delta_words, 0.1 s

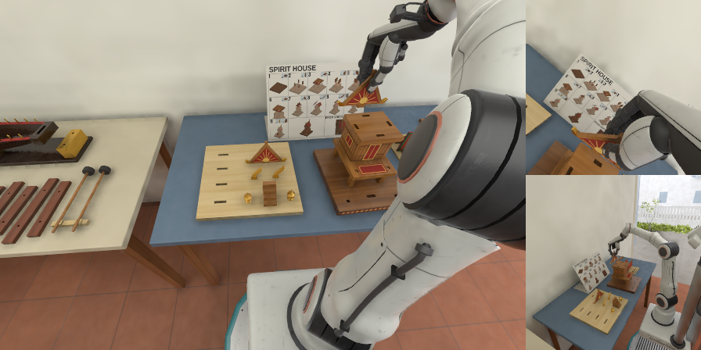R 314 313 600, 1 100 1, -18 0 98, 3, tips 22 53 177, 33 78 178, 10 77 178, -14 61 79, -31 59 72. Base. Head -4 51. Camera 615, 0 78 63, 100 0 0

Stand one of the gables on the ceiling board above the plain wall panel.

R right 26 down 11 near 2 tipaway 0 close 3t501515495i499493497m499490495r500500500l501500500 B500500500
